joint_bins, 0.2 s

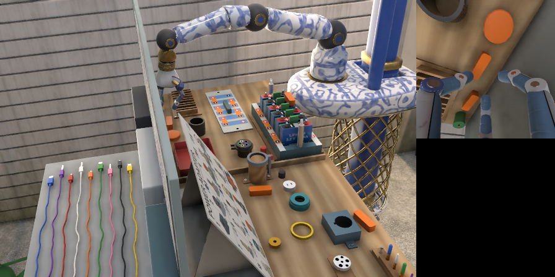R joints -7 64 6 37 -7 72 14, 727 101 82, 13 0 -99, 99 -5 12, 45, tips 0 -30 147, 27 16 147, -26 15 147. Torso joints 532. Base. Camera 785 1513 838, -12 -83 -54, -98 18 -5

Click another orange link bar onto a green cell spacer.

128 128 128 130 128 126 128 80 128 128 128 128 128 128 128 128 128 128 128 128 128
